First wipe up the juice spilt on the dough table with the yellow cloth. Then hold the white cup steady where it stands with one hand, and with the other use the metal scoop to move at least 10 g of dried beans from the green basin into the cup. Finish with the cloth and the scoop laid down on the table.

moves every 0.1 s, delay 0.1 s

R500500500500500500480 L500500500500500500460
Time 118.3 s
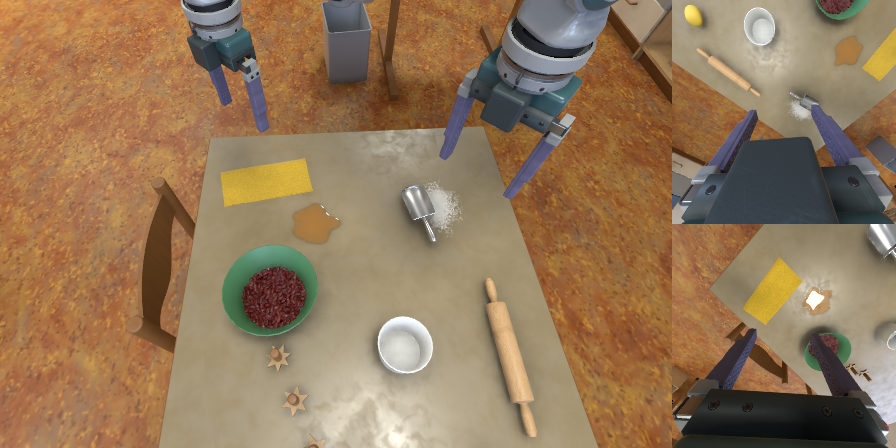C560 R463604362500600500574500433080e441548413 L544590320500600500426500567080e593536346

R500499501500503499500 L500500502501497500460
R500499502500508499500 L501500504503494499460
R499498504500513498500 L502500507506490499500
R499497505500517497500 L503500510508486498500
R499496505500518496500 L503501512509484498463
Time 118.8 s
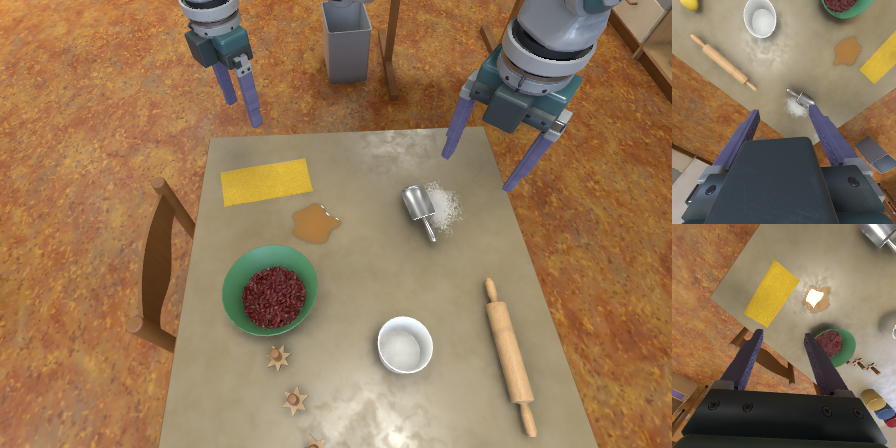C560 R463604363502600500565498424060e440549414 L545590322501600506420497559069e593534346

R499496505500519496500 L503501512510483498500
R500496505500519496500 L502500512510483498500
R499496505500520496500 L502500512510483498500
R499496505500520496500 L502500512509483498500
R499496505500520496500 L503500512509483498500
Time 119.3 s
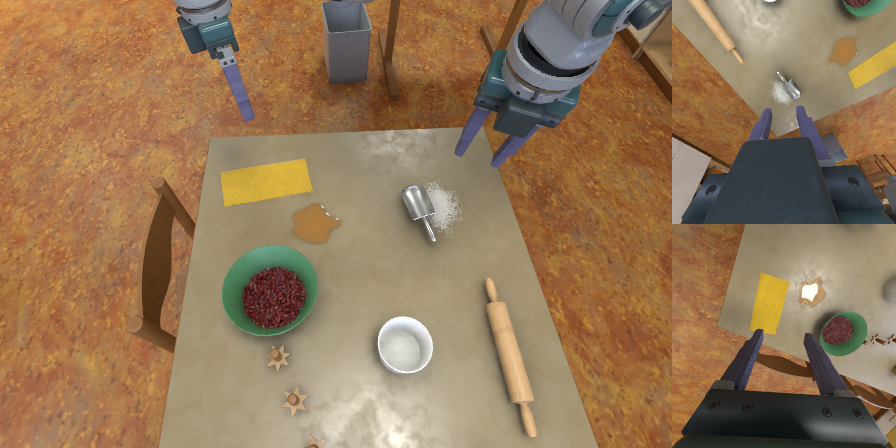C560 R463602366508600497535494407060e437549418 L546590328501597522406494533036e592530346

R500496506500520496500 L502500512509484498500
R499497506500520496500 L502500512510484498500
R499497505500520496500 L502500512510484498500
R499496504500519496500 L502500511509483498500
R499496505500519496500 L502500511509483498500e502536503
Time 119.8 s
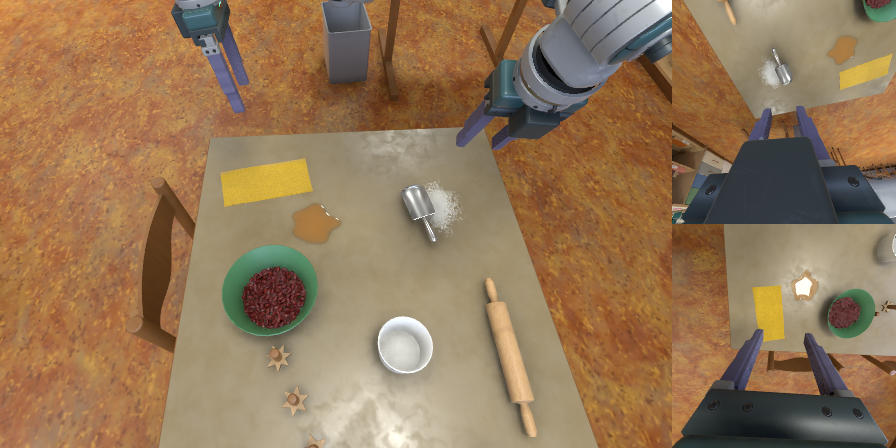C560 R462600369514599493501493400060e433551423 L548590334496593538400495504036e593535346

R498496505500519496500 L502500512509483498500e503523505
R499496505499519496500 L502500511509486498500
R499496504499520496500 L501500508507488498500
R498496504500520496500 L501500505504492499500e502503503
R498496505500520496500 Le502499502
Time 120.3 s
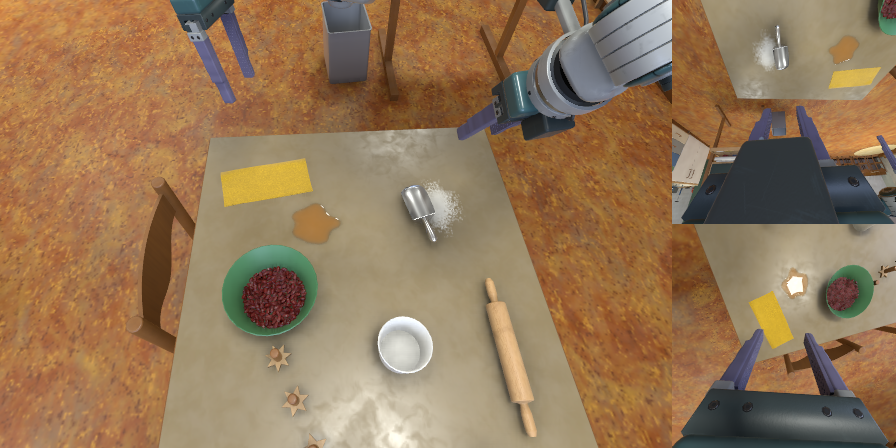C560 R462598371517598486467492406060e430552428 L548590339489587548403499478036e594547348

R499496505500519496500
R499496505500519496500
R498496504500519496500
R498497505500520496500
R498496505500520496500
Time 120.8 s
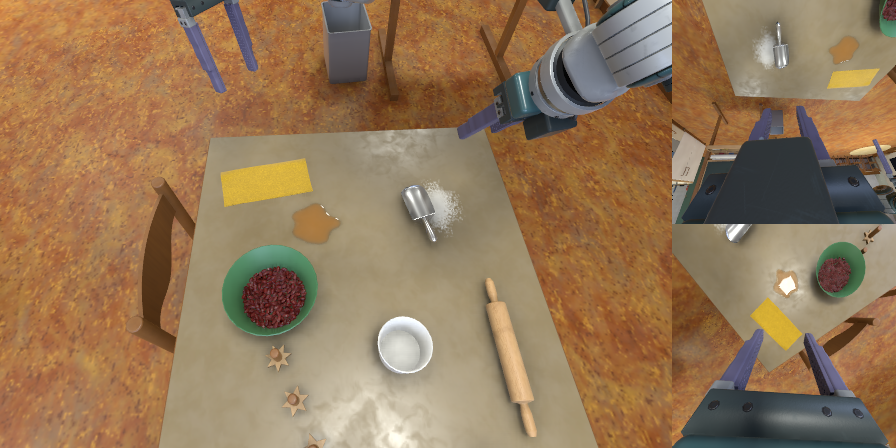C560 R461596373518596480437495423060e427553433 L549590339488587548403500476036e595547349

R498496505500519496500
R498496504500517496500
R499497503500514497500
R499498502500509498500
R500500501500504499500
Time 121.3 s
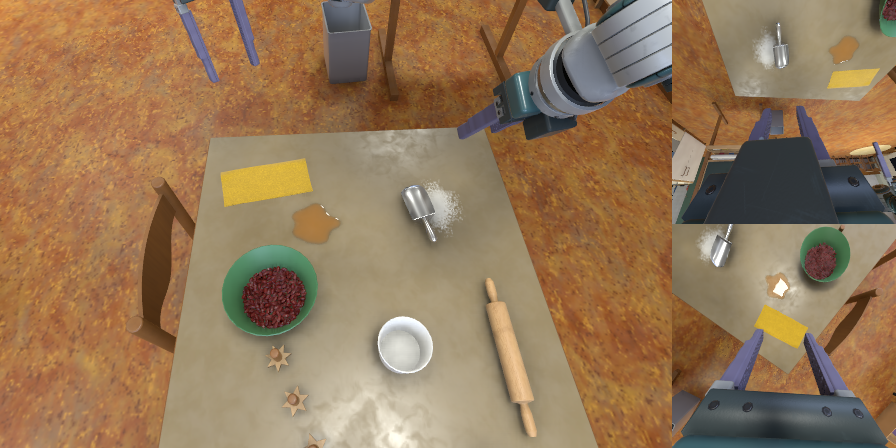C560 R460594375517595474417499444060e426554437 L549590339488587548403500476036e595547349

hold
hold
hold
R500501500 L500501500
R500505500e501507499 L500504500e499504499
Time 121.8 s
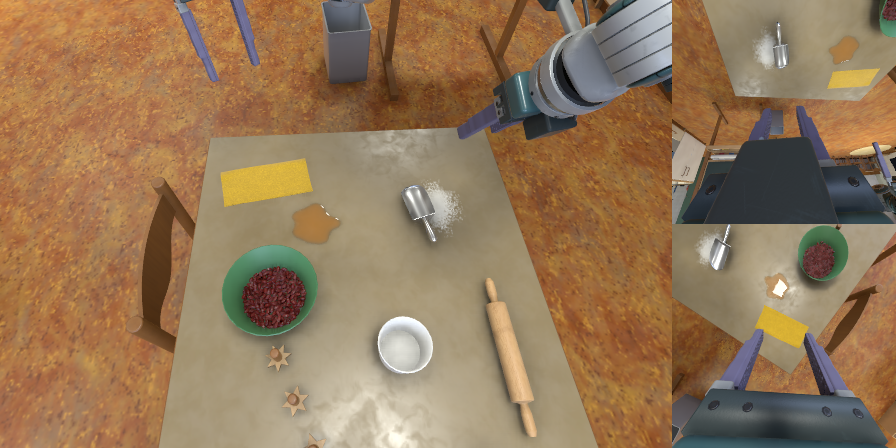C560 R460594376517595474416500446060e426554438 L549590339488587548403500476036e595547349

R500510500e501512499 L500510500e499510499
R500515500e501516499 L500515500e499515499
R499518500e500518500 L500519500e499519499
R500523500e500523500 L500523500e499522500
R500527500e500526501 L500527500e500525500
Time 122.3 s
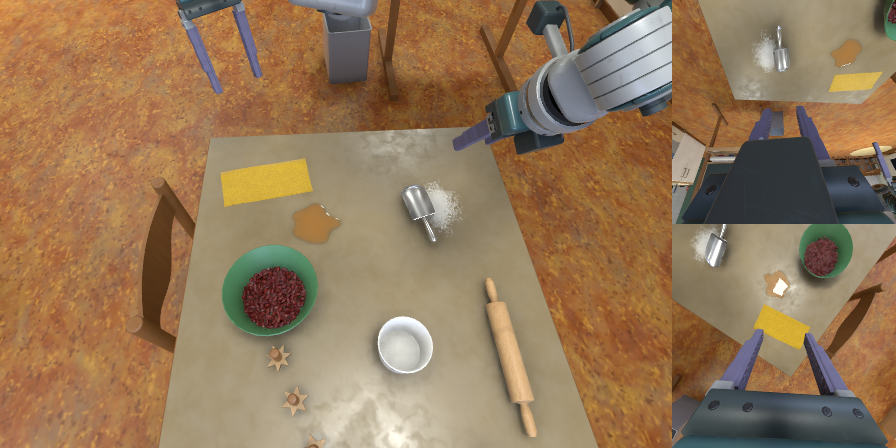C560 R460601376517595474416500446060e426560438 L549597339488587548403500476036e595553349

R500528500e501526500 L500528500e500525500
R500525500e500524500 L500525500e499524500
R500523500e500522500 L499523500e499523499
R500522500e500522500 L500522500e499522499
R500523500e500522500 L500523500e500522500
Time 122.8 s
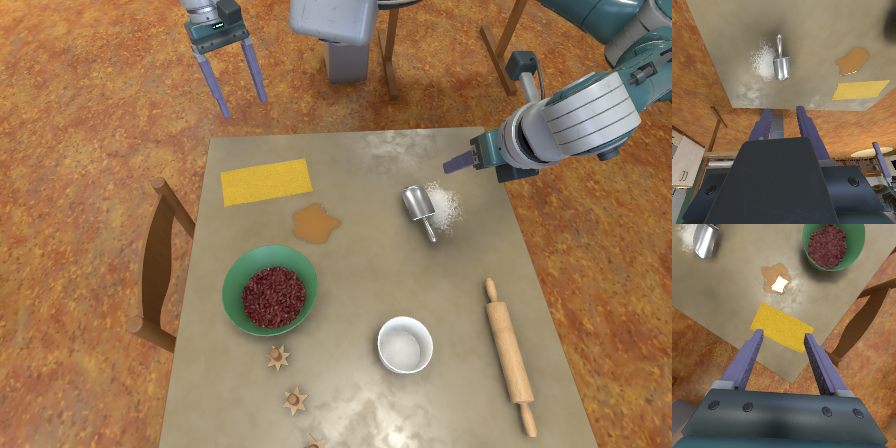C560 R460614375517595474416500446060e426573438 L548610339488587548403500476036e595565349

R500522500e500522500 L500522500e500522499
R500522500e500523499 L500522500e499523499
R500522500e500524499 L500522500e499523499
R500526500e500525500 L500526500e499525500
R500524500e500524500 L500524500e499524499
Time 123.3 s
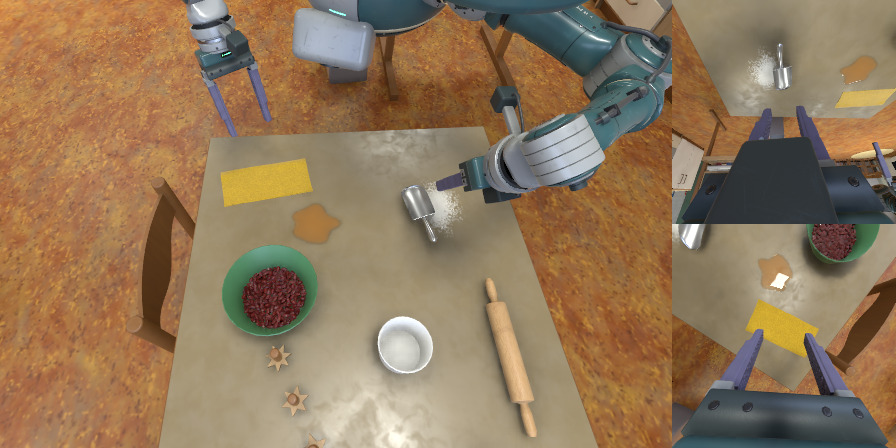C560 R460625375517595474416500446060e426584438 L549622339488587548403500476036e595576349

R500524500e500524500 L500524500e499524500
R500522500e500522499 L500521500e499522499
R500524500e500523500 L500523500e500523500
R500524500e500523500 L500524500e500523500
R500523500e500523500 L500523500e499523500
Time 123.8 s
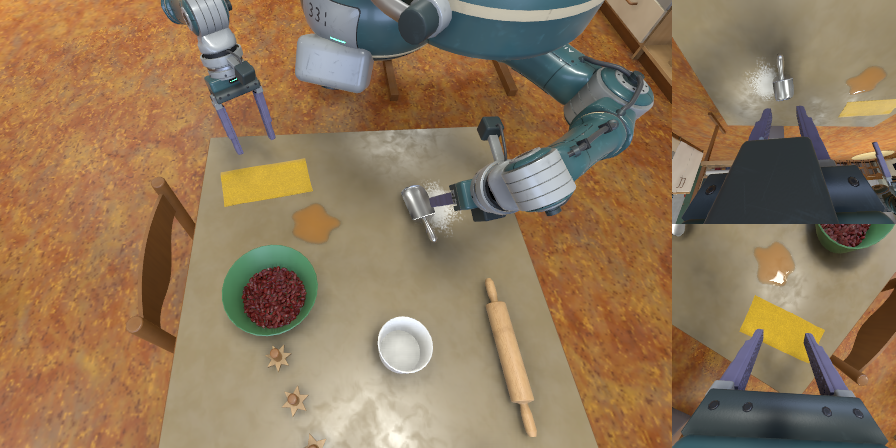C560 R460637375517595474416500446060e426596438 L549634339488587548403500476036e595588349

R500521500e500522500 L500522500e499522499
R500521500e500522500 L500522500e499522499
R500521500e500522500 L500522500e500522499
R500523500e500523500 L500523500e500523500
R500523500e500523500 L500522500e500523499
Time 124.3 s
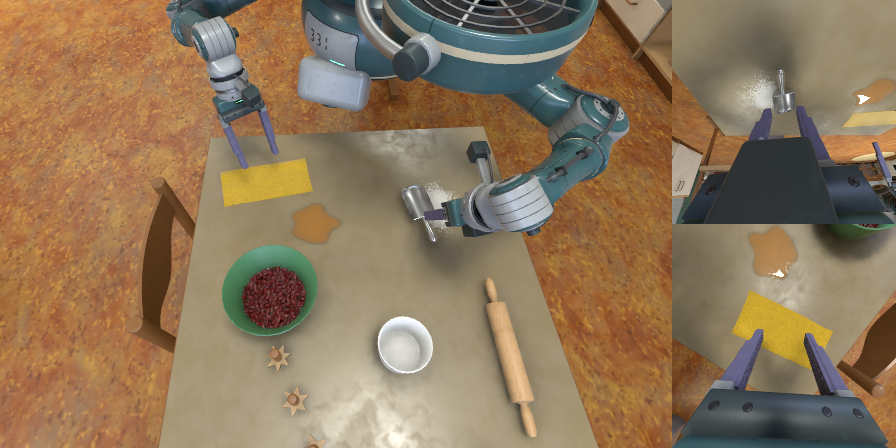C560 R460648375517595474416500446060e426607438 L548645339488587548403500476036e595600349

R500521500e500522499 L500521500e499523499
R500517500e500520499 L500518500e499521499
R500513500e500516499 L500513500e499516499
R500508500e500510499 L500508500e500509499
Le500504500
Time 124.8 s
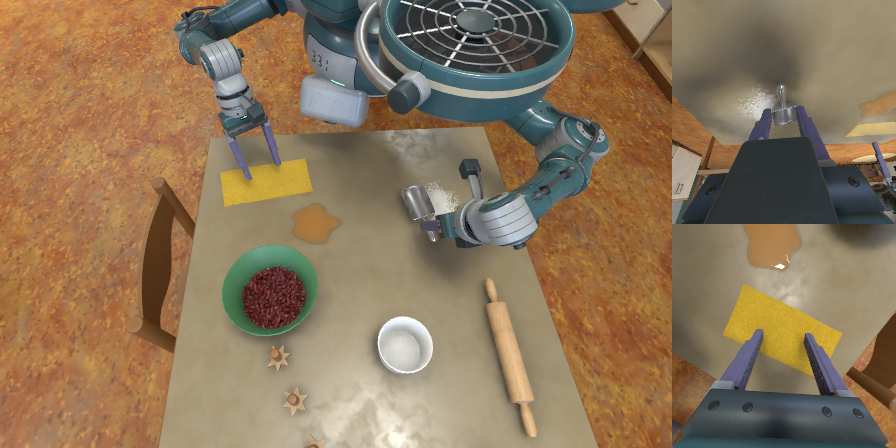C560 R460657376517595474416500446060e426618438 L548654339488587548403500476036e595610349

R500501500
hold
hold
hold
R500503500
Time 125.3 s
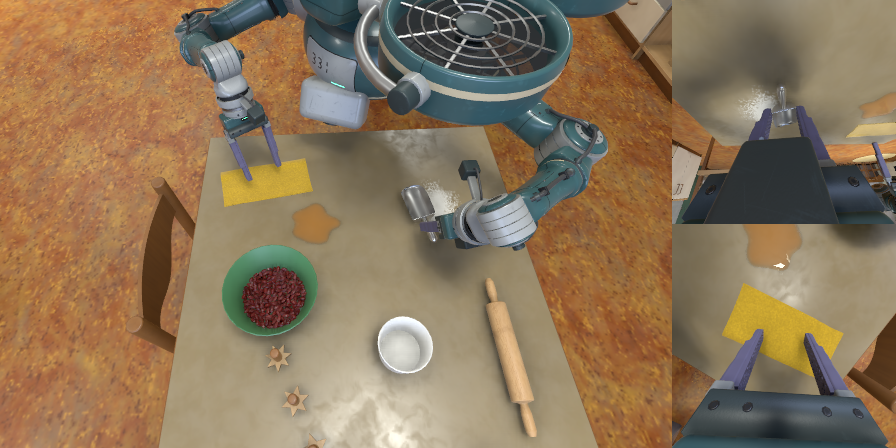C560 R460658376517595474416500446060e426619438 L548654339488587548403500476036e595611349

R499509500
R499515500
R500518500
R500517500
R500511500
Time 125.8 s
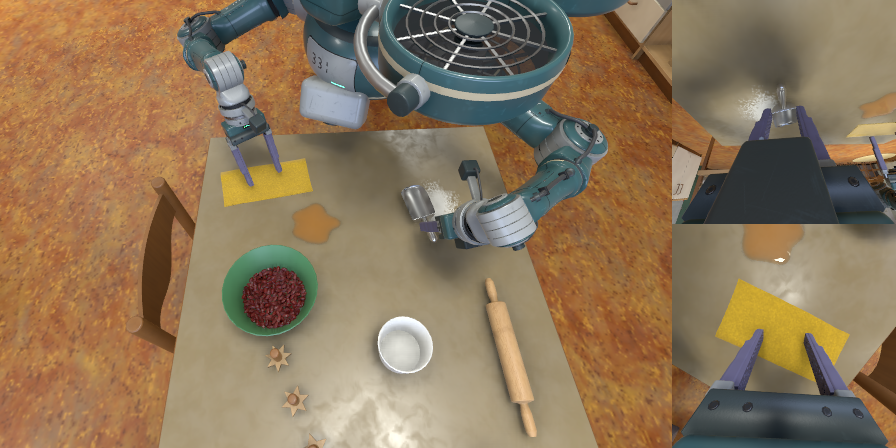C560 R460663375517595474416500446060e426621439 L548654339488587548403500476036e595611349

R500506500
R500504500
R500504500
R500503500
R500504500
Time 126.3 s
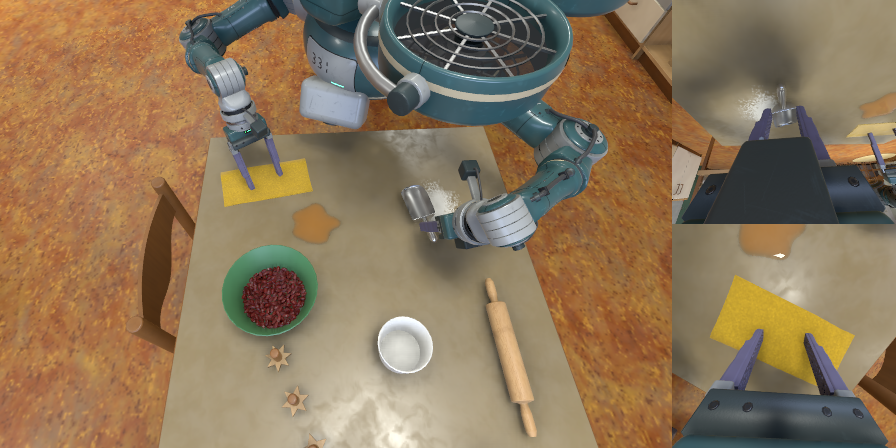C560 R460666375517595474416500446060e426623440 L548654339488587548403500476036e595611349

hold
hold
R500504500501501501490
R501503500501501501490
R501503499501500500490
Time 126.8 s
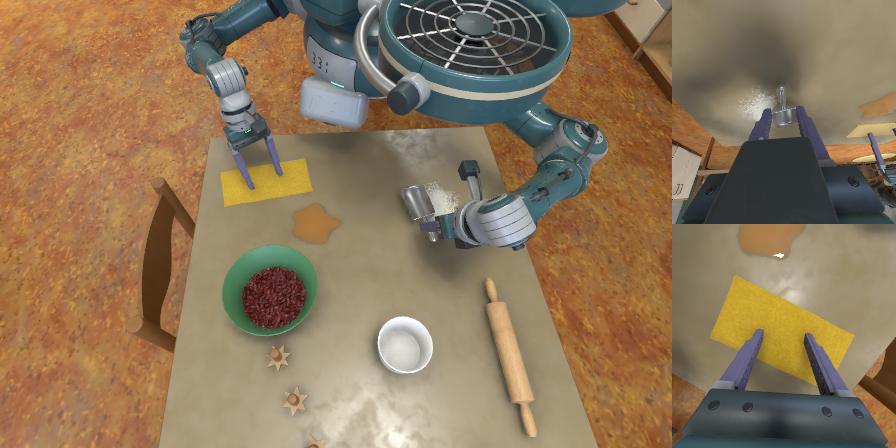C560 R460666375516595474416500446060e427623440 L548654339488587548403500476036e595611349

R501503499500500500490
R502503500500500500490
R502503500
R503503499500500500490 L501500500
R502503499500500500490
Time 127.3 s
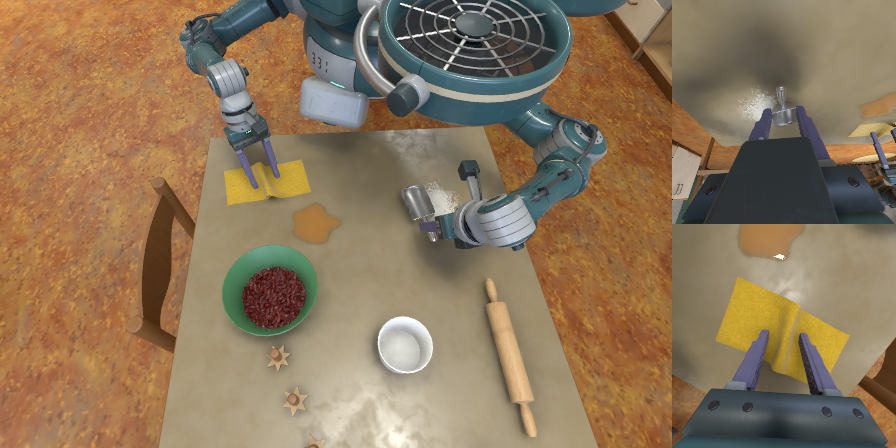C560 R460666375517595474416500446041e427623439 L548654339488587548403500476036e595611349

R502503499501500500490
R501502499501500500490
R502503499500500500490
R502503500500500500492
R502503500500500500490
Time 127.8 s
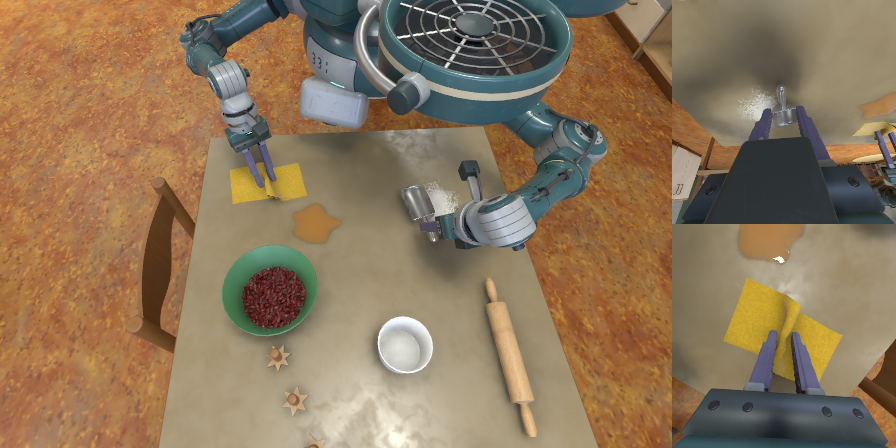C560 R461666374516595474416500446017e427623438 L548654339488587548403500476036e595611349

R502503500
R502502499500500500495
R502503499
R502503499
R502503499
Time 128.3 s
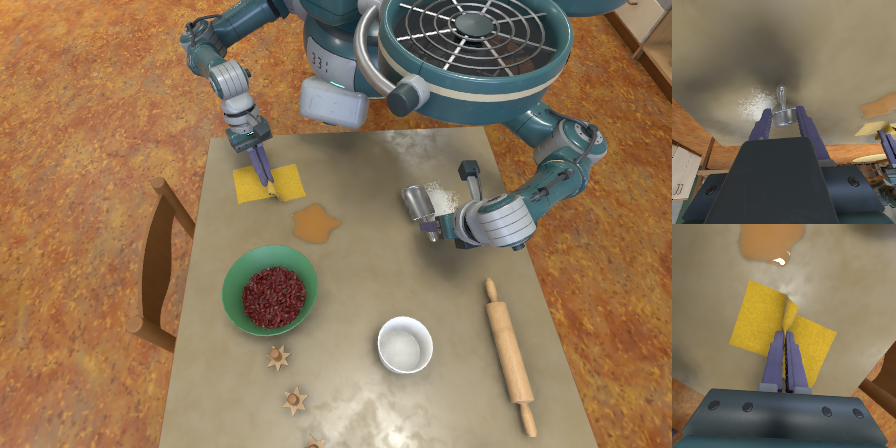C560 R461666374516595474416500446003e427623438 L548654339488587548403500476036e595611349

hold
R503502499
R503502499
R503503498
hold
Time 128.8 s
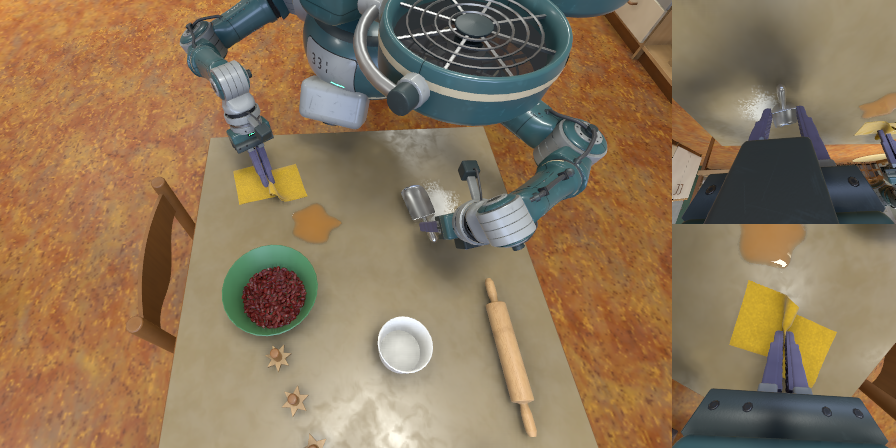C560 R462666373516595474416500446003e428623437 L548654339488587548403500476036e595611349

hold
hold
R507503494
R514502487
R521502481
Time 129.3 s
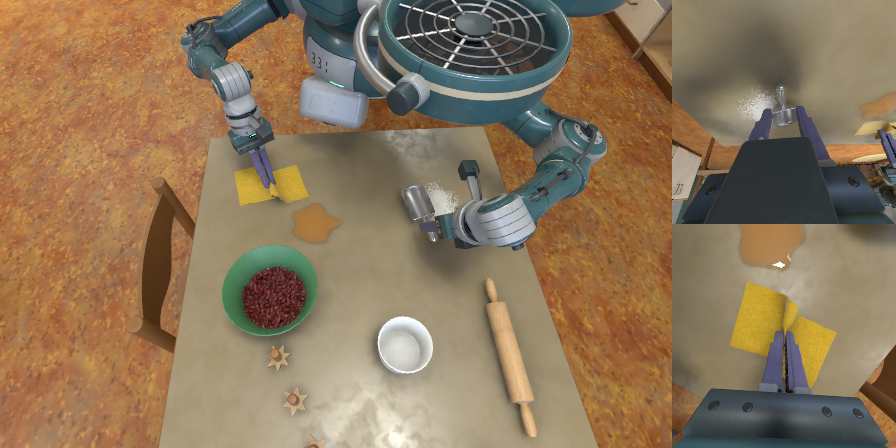C560 R463666372516595474416500446003e428623436 L548654339488587548403500476036e595611349

R524502479
R524502479
R523502480
R523502480
R523502479
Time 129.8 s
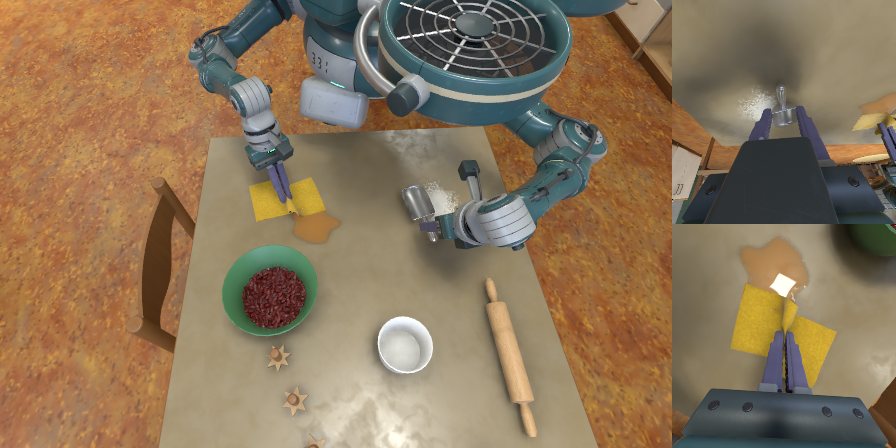C560 R474666362516595474416500446003e435622424 L548654339488587548403500476036e595611349

R519502480
R513502483
R506502485
R501503487500500500500
R498502487
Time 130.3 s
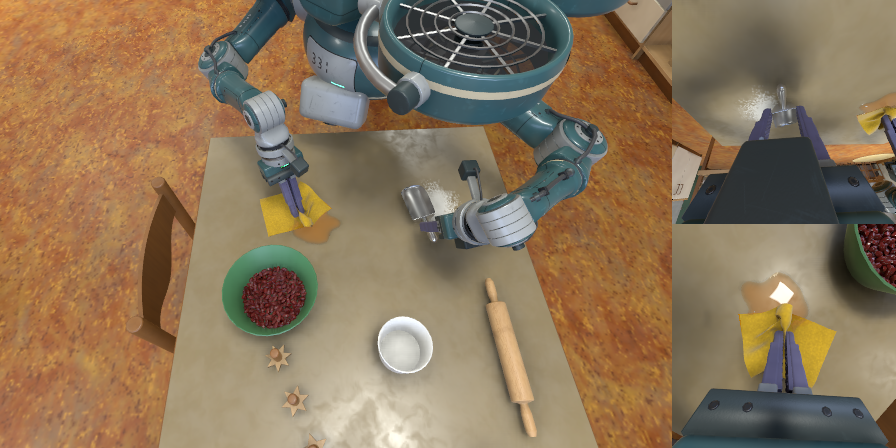C560 R480666353516595474416500446003e442621415 L548654339488587548403500476036e595611349

R498502487
R499502486500500500495
R501502487
R503502487
R504502487
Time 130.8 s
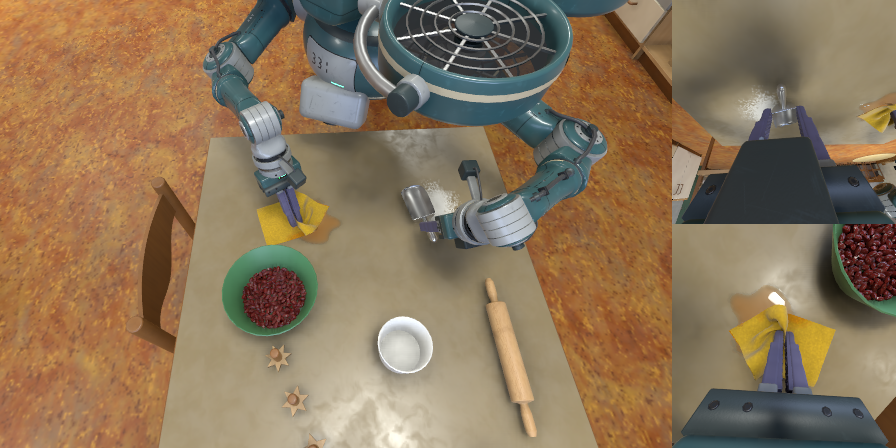C560 R479666347517595475416501446003e446619412 L548654339488587548403500476036e595611349

R506502487
R507502488
R510502490
R511502493
R513502495
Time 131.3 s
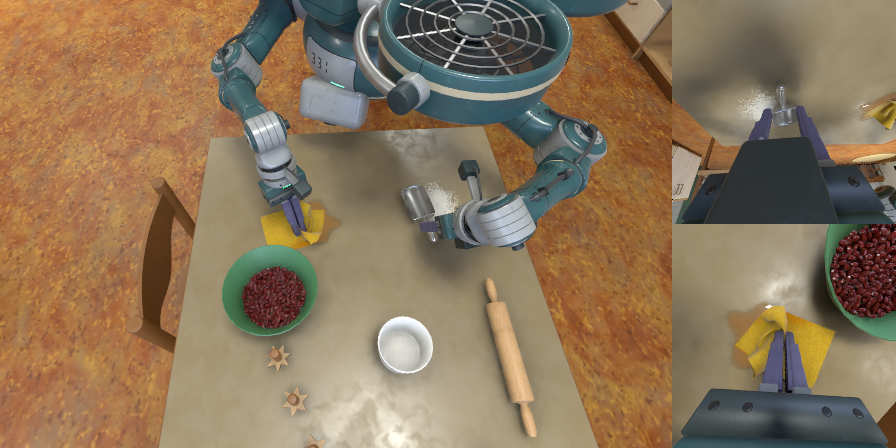C560 R482666341516595475416500446003e451617408 L548654339488587548403500476036e595611349

R514502496
R514502496
R515502497
R515502499
R515502501
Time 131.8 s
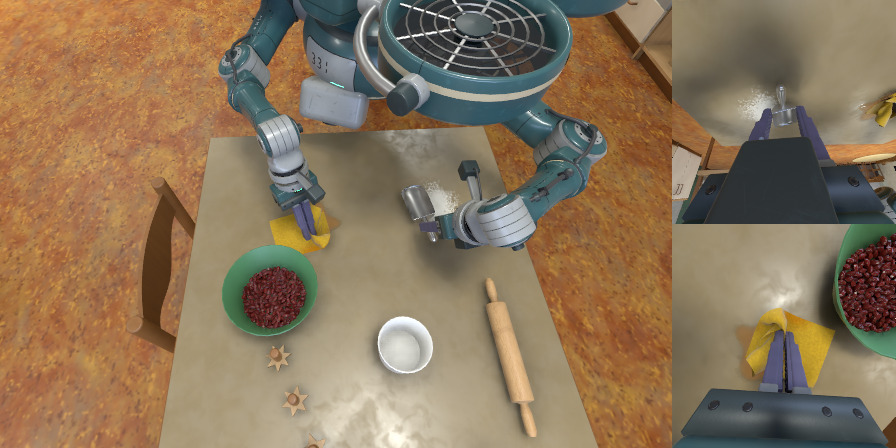C560 R487666339516595474416500446003e456616405 L548654339488587548403500476036e595611349

R514502504
R514502506
R513503508
R513503509
R512503510
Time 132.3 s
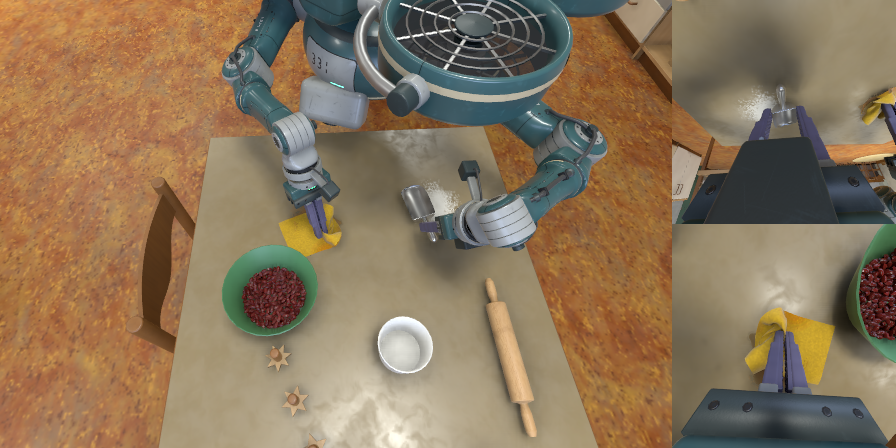C560 R493666340516595474416499446003e457617405 L548654339488587548403500476036e595611349

R512503511
R510502512
R508503513
R506503514
R503503515
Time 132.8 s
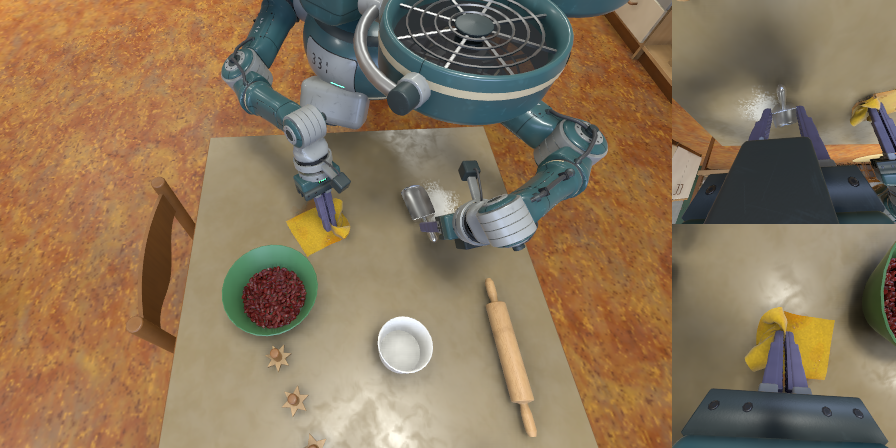C560 R497666345516595473416499446003e456618405 L548654339488587548403500476036e595611349

R500503515
R498503515
R495503514501500500500
R492503513
R490503511
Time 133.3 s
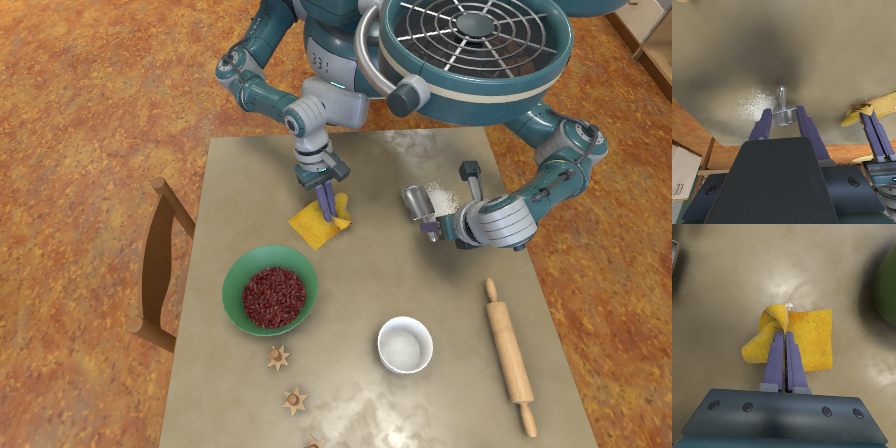C560 R497666350517595473416499446003e452620408 L549654339488587548403500476036e595611349

R489503510
R491503508
hold
R497503503
hold
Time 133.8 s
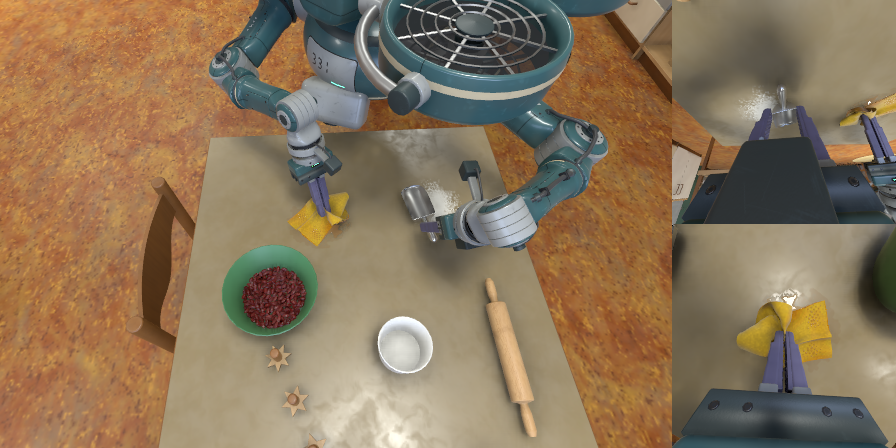C560 R494666353517595473416500446003e448621411 L549654339488587548403500476036e595611349

hold
R497503503
R494503506
R491503509
R488503510
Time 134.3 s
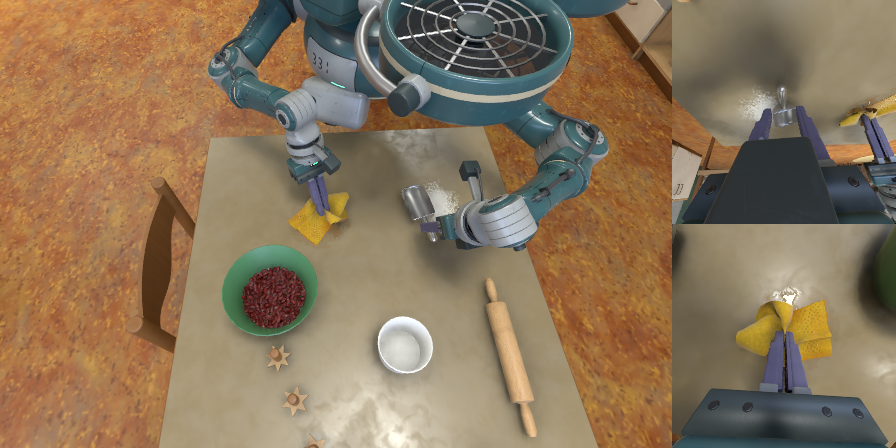C560 R493666354517595473416500446003e448621411 L549654339488587548403500476036e595611349

R487503510
R487503507
R487503504
R486503501
R485503499
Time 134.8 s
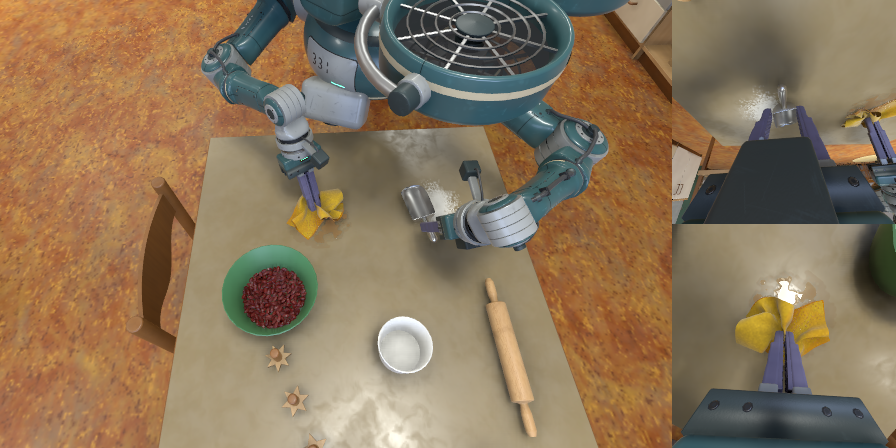C560 R488666357517595474416500446003e443621415 L549654339488587548403500476036e595611349

R485503496
R486502494
R487502492
R489502491
R492502489
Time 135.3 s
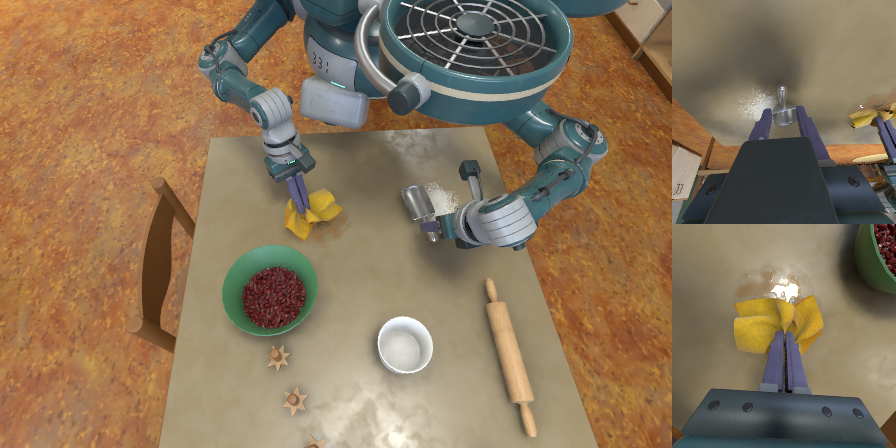C560 R482666355517595474416501446003e442620416 L549654339488587548403500476036e595611349

R494502488
R497502487
R499502487
R502502487
R505502487
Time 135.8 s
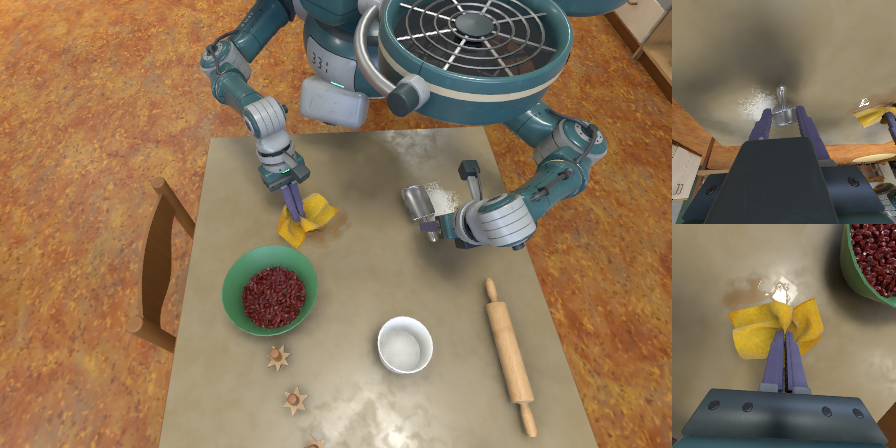C560 R480666350517595475416500446003e444619413 L548654339488587548403500476036e595611349

R508502488
R510502490
R511502493
R513502496
R514502499
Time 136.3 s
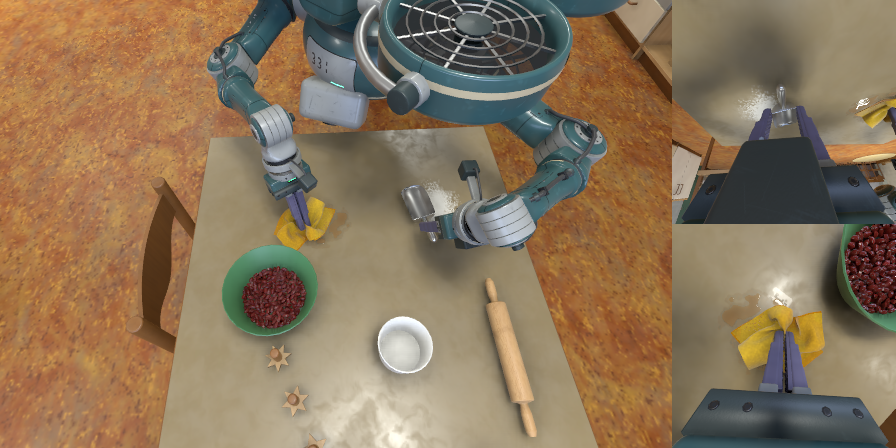C560 R484666345516595474416500446003e449618409 L548654339488587548403500476036e595611349

R515502501
R514502505
R512502508
R508502511
R503503513
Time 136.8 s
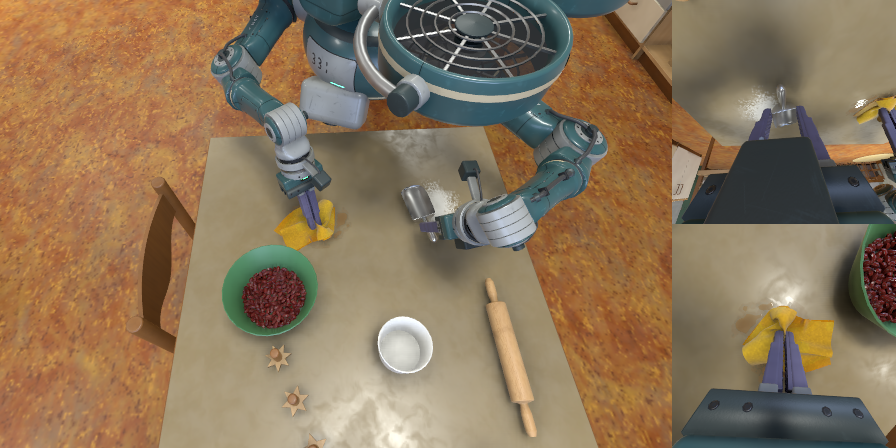C560 R489666346516595473416499446003e451618408 L548654339488587548403500476036e595611349

R498503513
R494503512
R491503512
R488503511
R487503511
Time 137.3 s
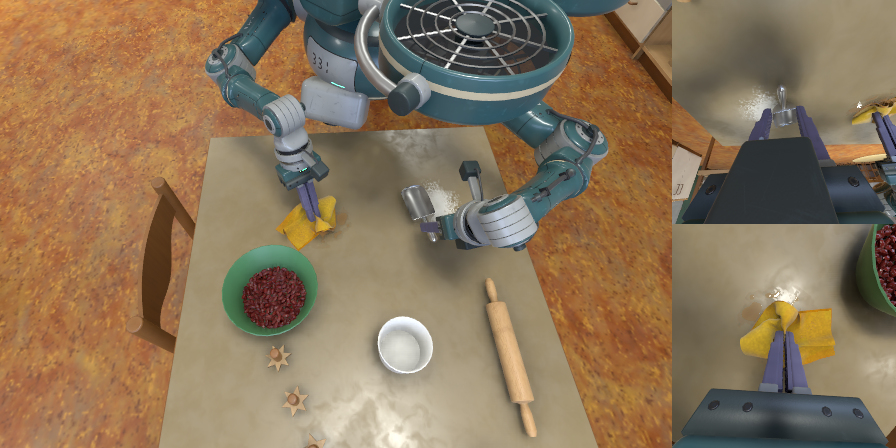C560 R488666351517595473416500446003e447619411 L549654339488587548403500476036e595611349

R487503512
R486503512
R484503514
R479503518
R474503522
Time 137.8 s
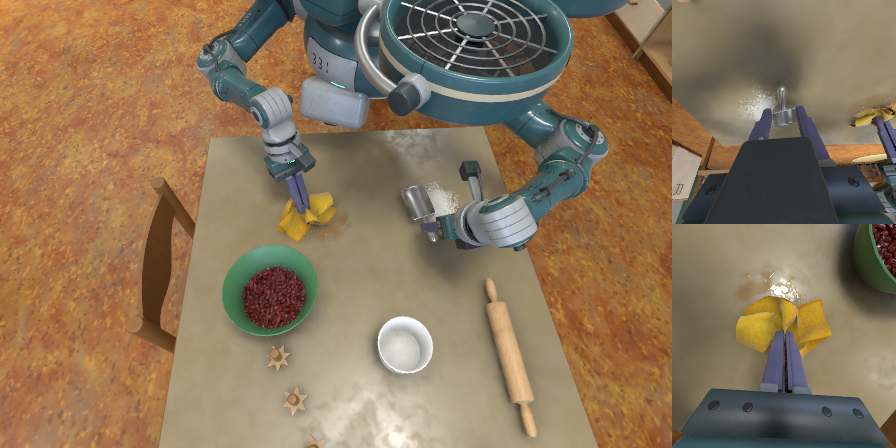C560 R482666356517595473416500446003e441620416 L549654339488587548403500476036e595611349

R469503526
R467503528
R467503528
R468503527
R470503526
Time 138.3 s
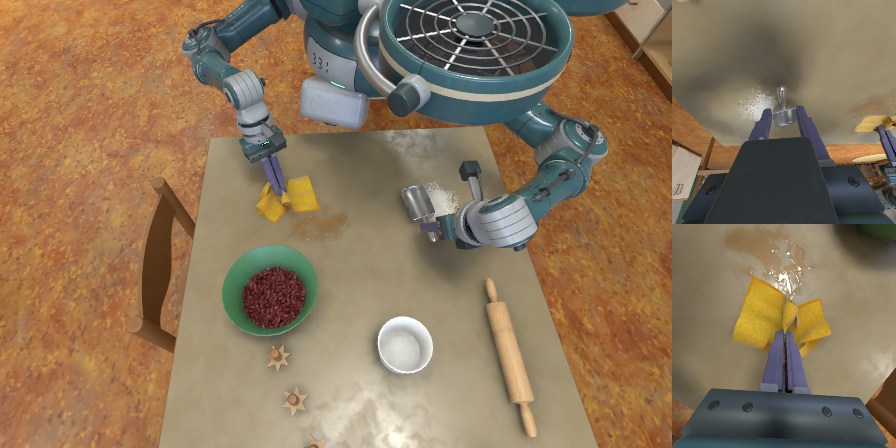C560 R468666368517595473416500446003e431621430 L549654339488587548403500476036e595611349

R475503522
R485503514
hold
hold
hold
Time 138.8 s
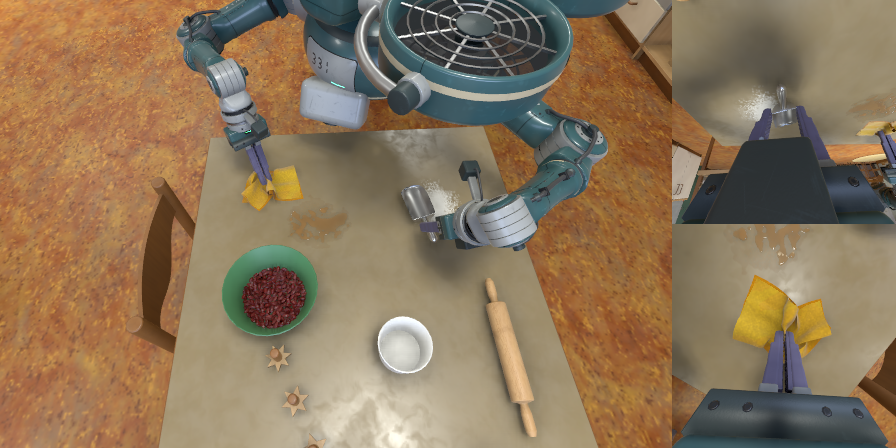C560 R460666375517595473416500446003e426621440 L549654339488587548403500476036e595611349

hold
R504503496
R511503489
R518502481
R523502477
